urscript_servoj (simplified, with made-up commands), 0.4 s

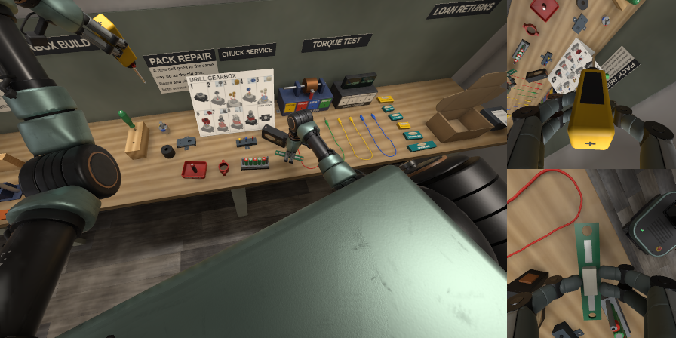R joints 10 23 81 22 -91 -141, 472 -398 85, 0 0 -100, -73 68 -1, 20, tips 0 -20 130, 12 16 131, -12 16 131. L joints 68 -12 74 16 -108 -143, 703 54 585, 47 -41 -78, 86 39 32, 36, tips 0 27 145, 12 -26 146, -12 -26 146. Torso joints 935. Base. Camera 116 -31 819, 44 -22 -87, -45 -89 0
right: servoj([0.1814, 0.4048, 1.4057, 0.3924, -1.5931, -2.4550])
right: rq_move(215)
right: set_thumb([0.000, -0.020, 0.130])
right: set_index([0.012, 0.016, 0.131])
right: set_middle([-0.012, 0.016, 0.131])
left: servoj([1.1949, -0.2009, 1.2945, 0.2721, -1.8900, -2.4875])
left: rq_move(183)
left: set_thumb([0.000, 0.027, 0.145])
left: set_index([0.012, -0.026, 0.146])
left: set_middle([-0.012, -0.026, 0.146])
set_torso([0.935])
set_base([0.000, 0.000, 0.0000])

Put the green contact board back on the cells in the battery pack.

right: servoj([0.1282, 0.2619, 1.6512, 0.2638, -1.7797, -2.5684])
right: rq_move(245)
right: set_thumb([0.000, -0.013, 0.126])
right: set_index([0.012, 0.010, 0.128])
right: set_middle([-0.012, 0.010, 0.128])
left: servoj([1.1968, -0.1984, 1.2904, 0.2741, -1.8871, -2.4883])
left: rq_move(213)
left: set_thumb([0.000, 0.000, 0.134])
left: set_index([0.012, -0.005, 0.139])
left: set_middle([-0.012, -0.005, 0.139])
